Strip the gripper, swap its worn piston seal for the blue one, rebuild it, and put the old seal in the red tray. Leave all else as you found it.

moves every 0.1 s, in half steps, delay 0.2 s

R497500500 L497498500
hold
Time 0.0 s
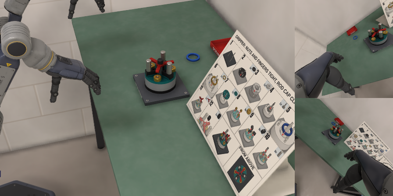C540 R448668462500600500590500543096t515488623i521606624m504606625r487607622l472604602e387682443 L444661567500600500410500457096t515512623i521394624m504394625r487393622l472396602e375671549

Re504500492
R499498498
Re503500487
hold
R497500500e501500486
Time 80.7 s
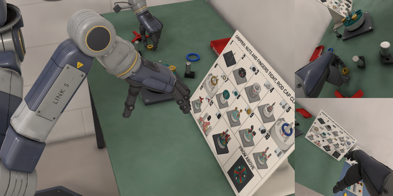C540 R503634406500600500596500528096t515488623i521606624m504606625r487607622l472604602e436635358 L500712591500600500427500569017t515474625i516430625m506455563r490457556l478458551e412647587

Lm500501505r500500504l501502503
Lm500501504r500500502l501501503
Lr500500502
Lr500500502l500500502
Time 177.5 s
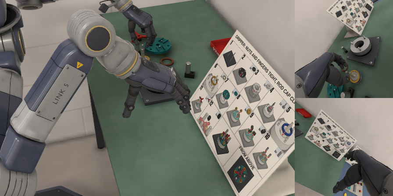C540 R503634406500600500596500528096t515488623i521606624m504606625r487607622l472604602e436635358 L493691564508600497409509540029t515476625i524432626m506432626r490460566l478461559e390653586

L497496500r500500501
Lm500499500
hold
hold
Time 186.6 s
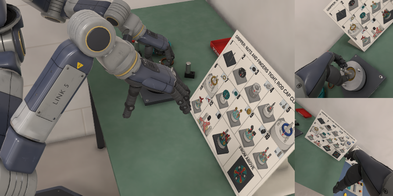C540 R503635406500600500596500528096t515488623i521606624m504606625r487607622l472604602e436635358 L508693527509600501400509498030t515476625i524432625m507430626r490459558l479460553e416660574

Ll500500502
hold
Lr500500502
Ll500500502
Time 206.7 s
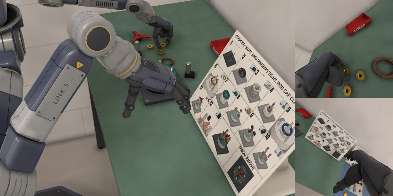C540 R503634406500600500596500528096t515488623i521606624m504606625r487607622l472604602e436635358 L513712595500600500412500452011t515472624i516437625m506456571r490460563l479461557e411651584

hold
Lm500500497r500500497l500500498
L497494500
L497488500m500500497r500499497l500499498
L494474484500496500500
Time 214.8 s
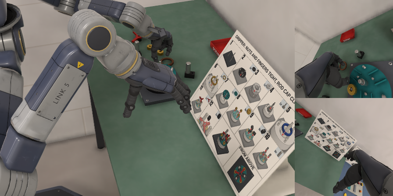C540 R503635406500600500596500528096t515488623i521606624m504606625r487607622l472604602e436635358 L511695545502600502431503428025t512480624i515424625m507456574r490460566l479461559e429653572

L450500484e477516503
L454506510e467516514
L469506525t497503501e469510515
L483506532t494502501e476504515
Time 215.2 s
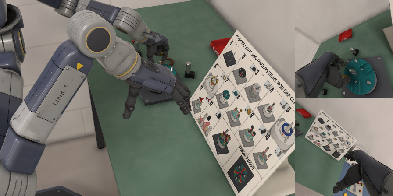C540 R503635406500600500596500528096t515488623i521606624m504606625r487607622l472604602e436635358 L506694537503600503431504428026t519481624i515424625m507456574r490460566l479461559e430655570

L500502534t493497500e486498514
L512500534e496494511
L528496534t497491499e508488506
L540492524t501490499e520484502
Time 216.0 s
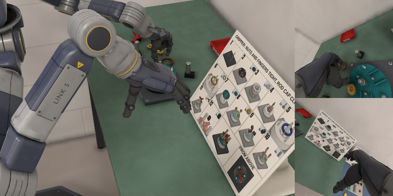C540 R503635406500600500596500528096t515488623i521606624m504606625r487607622l472604602e437635358 L512695544502600502431503428025t513480624i515424625m507456574r490460566l479461559e429653572

L452502485e477516503
L454506507e469516513
L472506513t497502501
Lt494501501
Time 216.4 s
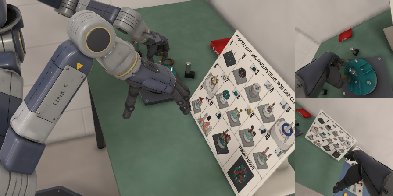C540 R503635406500600500596500528096t515488623i521606624m504606625r487607622l472604602e436635358 L506694537503600503431504428027t519481624i515424625m507456574r490460566l479461559e430655570

Lt493499500
Lt495497500
L498498504t497496499
L494498515t498495499
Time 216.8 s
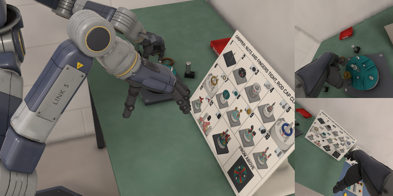C540 R503635406500600500596500528096t515488623i521606624m504606625r487607622l472604602e437635358 L504695538502600503431503428032t515486625i515424625m507456574r490460566l479461559e427656571

L492498525t499494499
L500498531t499492499
L513498531
L528496531t502491500
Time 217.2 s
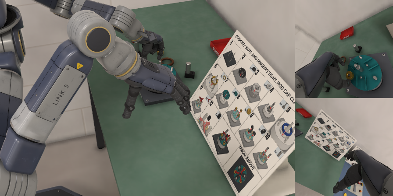C540 R503635406500600500596500528096t515488623i521606624m504606625r487607622l472604602e436635358 L503695541502600503431503428033t513487624i515424625m507456574r490460566l479461559e425656572

L538494521t504493500
L541496490t503499500e537482488
L534496462t502503500e545484476
L500498453t501504500e523498478
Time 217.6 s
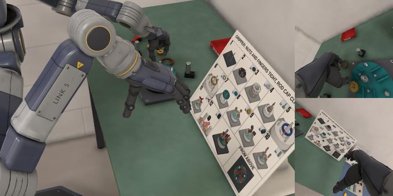C540 R503635406500600500596500528096t515488623i521606624m504606625r487607622l472604602e437635358 L510695546502600503431503428024t514478624i515424625m507456574r490460566l479461559e426654573

L464498462e495512491
L450502484t500502500e477516503
L455506508e469514513
L468506524t497503501
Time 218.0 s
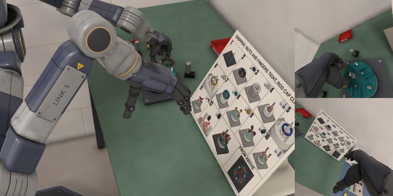C540 R503635406500600500596500528096t515488623i521606624m504606625r487607622l472604602e436635358 L510694537502600503431504428027t515481624i515424625m507456574r490460566l479461559e431654570

L480506532t494502501
L498502535t493498500
L514500535t494494499
L528496534t497491499
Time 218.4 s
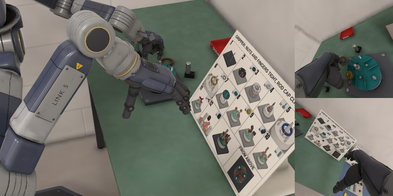C540 R503635406500600500596500528096t515488623i521606624m504606625r487607622l472604602e436635358 L503695540502600502431503428034t517489625i515424625m507456574r490460566l479461559e425656572

L540492524t501490499
L542494491t503493500
L534498462t503499500e545486476
L500498453t503502501e526496481
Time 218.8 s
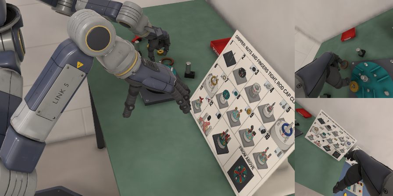C540 R503634406500600500596500528096t515488623i521606624m504606625r487607622l472604602e436635358 L510695546502600503431503428027t512481624i515424625m507456574r490460566l479461559e426654573

L464498462e496510493
L452502485e478516505
L455506508e469514513
L469504525t497502500e470508517
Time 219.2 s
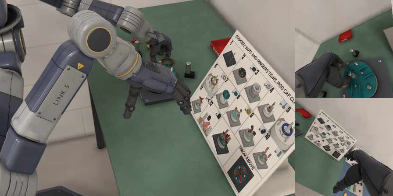C540 R503635406500600500596500528096t515488623i521606624m504606625r487607622l472604602e436635358 L508694537502600503431504428027t516482625i515424625m507456574r490460566l479461559e431654570

L484504534t493501499
L501504536t493497499
L512502534t493493499
L505496532t497490499
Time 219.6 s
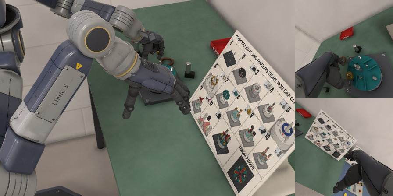C540 R503635406500600500596500528096t515488623i521606624m504606625r487607622l472604602e436635358 L503695541502600502431503428035t517490625i515424625m507456574r490460566l479461559e425656572

L492492525t501489499
L472494494t503495500
L464496465t503500501
L482502450497500503500t503502501e517504483
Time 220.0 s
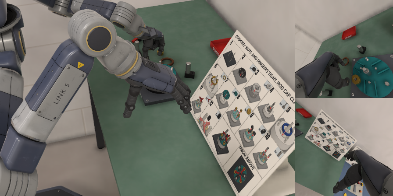C540 R503635406500600500596500528096t515488623i521606624m504606625r487607622l472604602e437635358 L503695546502600503431503428026t512481623i515424625m507456574r490460566l479461559e423655575

L506506451494500505500e535496479
L511504473t501501500
L504502492
hold
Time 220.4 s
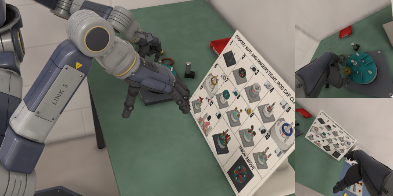C540 R503635406500600500596500528096t515488623i521606624m504606625r487607622l472604602e436635358 L501695536500600500431500428027t515482624i515424625m507456574r490460566l479461559e425657571

hold
hold
hold
L531496500503500497500
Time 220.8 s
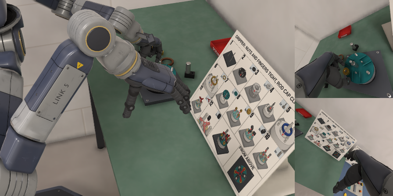C540 R503634406500600500596500528096t515488623i521606624m504606625r487607622l472604602e436635358 L501695535500600500431500428028t515482624i515424625m507456574r490460566l479461559e426657571

L555492501505500496500
L538492505503500495500
L500500513
L474502516
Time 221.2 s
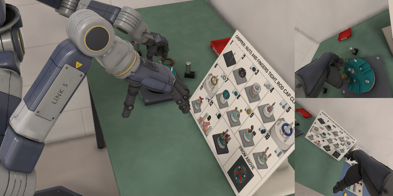C540 R503634406500600500596500528096t515488623i521606624m504606625r487607622l472604602e436635358 L508694536502600502431503428027t515482624i515424625m507456574r490460566l479461559e431655569

L467504517
L472504523t496501500e476502518
L484504531t493500500
L501504533t492497500
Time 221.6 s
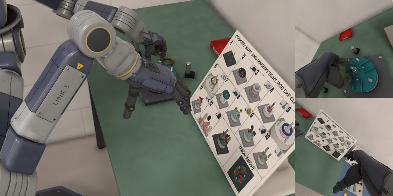C540 R503635406500600500596500528096t515488623i521606624m504606625r487607622l472604602e436635358 L505695537503600502431504428028t521483624i515424625m507456574r490460566l479461559e427656570

L511504532t492493499
L505498532t496489499
L490494526t501488499
L471494496t503495500
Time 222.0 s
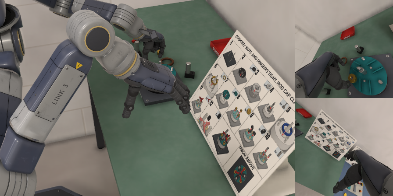C540 R503635406500600500596500528096t515488623i521606624m504606625r487607622l472604602e436635358 L504695544502600502431503427033t510488624i515424625m507456574r490460566l479461559e425655573

L462496464t504501501
L482502450497500503500e519504482
L506506451494500505500e535496479
L510504471
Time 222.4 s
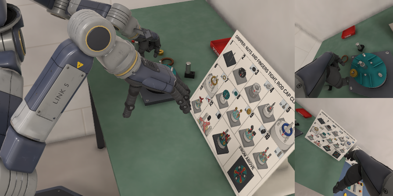C540 R503634406500600500596500528096t515488623i521606624m504606625r487607622l472604602e436635358 L499694541502600502431503427026t514481624i515424625m507456574r490460566l479461559e422657574

L502502490
hold
hold
hold
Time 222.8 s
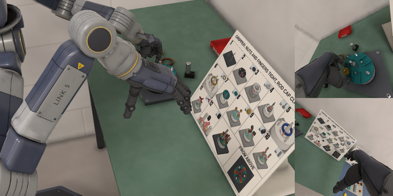C540 R504635406500600500596500528096t515488623i521606624m504606625r487607622l472604602e436635358 L501695535500600500431500427028t515482625i515424625m507456574r490460566l479461559e426657570

hold
Lt500494500i500505500
hold
Li500505500
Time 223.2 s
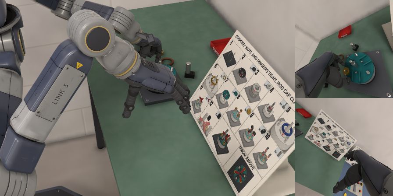C540 R503634406500600500596500528096t515488623i521606624m504606625r487607622l472604602e436635358 L501695535500600500431500427027t515482625i515424625m507456574r490460566l479461559e426657571

Lt500496499i500503499m500500499
Lt501491498i501508498m500500498r500500498l500499498
Lt500501500i500501500m499500500r500500501l500499500
L498500501500484500500t500503501r500500501
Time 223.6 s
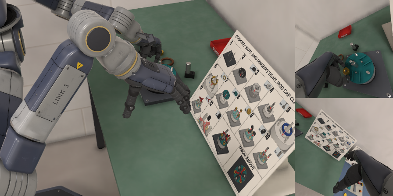C540 R503635406500600500596500528096t515488623i521606624m504606625r487607622l472604602e436635358 L501695535500600500431500427018t515476624i515430625m507456574r490460566l479461559e426657570

L498502501500452500500i499496501m500500501l500500501
L498502501501446502500t500502500i500499500
L497500500501472502500
hold
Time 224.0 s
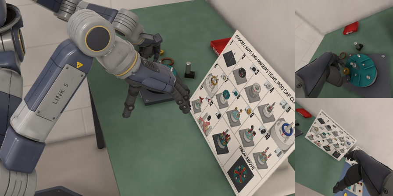C540 R503634406500600500596500528096t515488623i521606624m504606625r487607622l472604602e436635358 L501696535500600500449500414019t515477625i515430625m506456574r490460566l479461559e429658567

hold
Lt501496500i500503500
hold
hold
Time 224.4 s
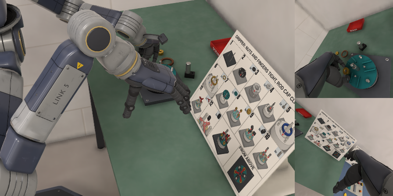C540 R503635406500600500596500528096t515488623i521606624m504606625r487607622l472604602e436635358 L501696535500600500455500411018t515476624i516430625m506456574r490460566l478461559e432658564

Lt500496500i500503500
Li499503500
Lt499497500
Lt500498500i500501500
Lt500492498i501508498m500500498r500500498l500500499
Lt501485496i502514496m500500497r500500497l501500497
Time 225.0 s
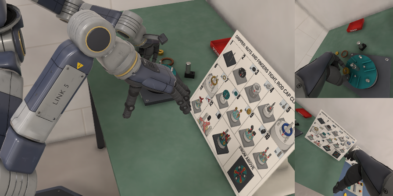C540 R503635406500600500596500528096t515488623i521606624m504606625r487607622l472604602e436635358 L501696535500600500455500411012t515471624i515434625m506456574r490460566l478461559e432658564

Lt501484495i502515495m500500497
Lt502483495i503516495m500500497r500500497
Lm500500497r500500497l501500498
Lm500500497l500500498
Lm500500497r500500497l500500498
Lm500500497r500500497l500500498
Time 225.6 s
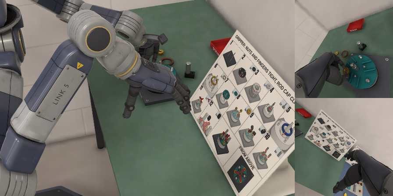C540 R503635406500600500596500528096t515488623i521606624m504606625r487607622l472604602e436635358 L501696535500600500455500411009t515470624i516435625m507456570r490460562l479461556e432658564

L498498501499512498500
L498498501499536498500m500500497r500499497l500499498e479494531
L498498501500554500500
L498498501500560500500
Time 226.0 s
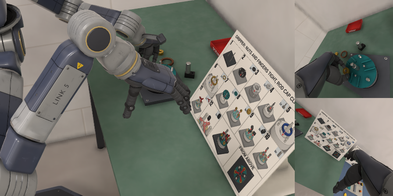C540 R503635406500600500596500528096t515488623i521606624m504606625r487607622l472604602e436635358 L501696535500600500448500414009t515470624i516435625m507456566r491460559l479460553e431658564

L498498501499560498500m500499498r499499499l500499499e459488544
L498498501499560498500
L498498501500546500500
L497498500500522500500r500499499l500499499
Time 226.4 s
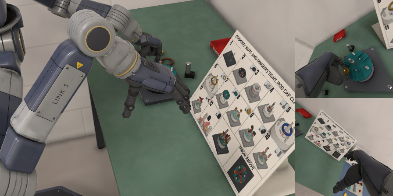C540 R503634406500600500596500528096t515488623i521606624m504606625r487607622l472604602e436635358 L501696536500600500416500445010t516470624i516436625m507455563r490459557l479459552e423656574

hold
L499498498499500498500
hold
hold
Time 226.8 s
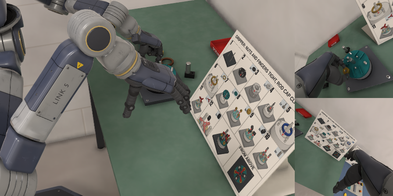C540 R503635406500600500596500528096t515488623i521606624m504606625r487607622l472604602e436635358 L501696536500600500409500459010t516470624i516436625m507455563r490458556l478458551e419655578

Lt500491498i500508498
Lt500501500i500501500
Lt500502500i500499500
Lt500503500i501497500
Lt501503500i501497500
hold
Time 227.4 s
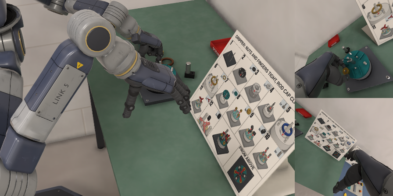C540 R503635406500600500596500528096t515488623i521606624m504606625r487607622l472604602e436635358 L501696535500600500409500459013t515472625i516434625m507455563r490458556l478458551e418655578

L497500503t500503500i500499500m500501504r500502502l500501501
Li499500500m500502507r500502506l501502505
L498500501500486500500i499499500m500502508l500502504
L498500501500462500500t499501500m500500506l501502506e529506476
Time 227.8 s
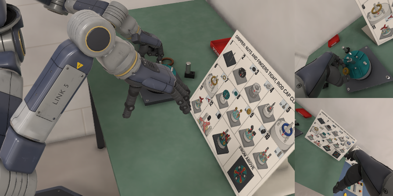C540 R503635406500600500596500528096t515488623i521606624m504606625r487607622l472604602e436635358 L501696535500600500409500459017t516475625i516431625m507456564r490459557l478458551e418655578

L497500500500446500500m500499505r500500502
L497498500500440500500m500500502r500500502l501501504
L498498501500440500500m499500502r500500502l500500502
L498500501501440502500r500500502e544502456
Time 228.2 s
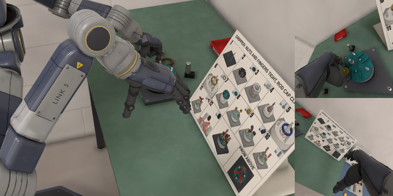C540 R503635406500600500596500528096t515488623i521606624m504606625r487607622l472604602e436635358 L501696535500600500425500434018t515476624i516430625m507456573r490460562l479461558e423656573

L498500501501454502500r500500502
L498498501r500500502
L497498503500496500500
hold
